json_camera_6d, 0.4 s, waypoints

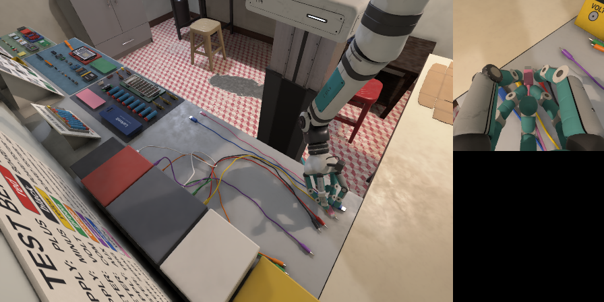R 305 155 645, 16 99 1, -64 10 76, 24, tips 0 -29 147, 26 -9 146, 6 7 147, 12 -17 93, -8 -3 147. Base. Camera 669, -3 -60 -80
{"arm": {"position": [0.305, 0.155, 0.645], "rotation": [-0.751, 0.123, -0.649, -0.641, 0.098, 0.761], "gripper": 0.024, "thumb": [0.000, -0.029, 0.147], "index": [0.026, -0.009, 0.146], "middle": [0.006, 0.007, 0.147], "ring": [0.012, -0.017, 0.093], "little": [-0.008, -0.003, 0.147]}, "base": [0.000, 0.000, 0.000]}

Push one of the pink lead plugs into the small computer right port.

{"arm": {"position": [0.267, 0.152, 0.642], "rotation": [-0.891, -0.156, -0.426, -0.410, -0.127, 0.903], "gripper": 0.022, "thumb": [0.000, -0.029, 0.147], "index": [0.027, -0.009, 0.146], "middle": [0.004, 0.005, 0.145], "ring": [0.012, -0.017, 0.093], "little": [-0.004, -0.001, 0.144]}, "base": [0.000, 0.000, 0.000]}
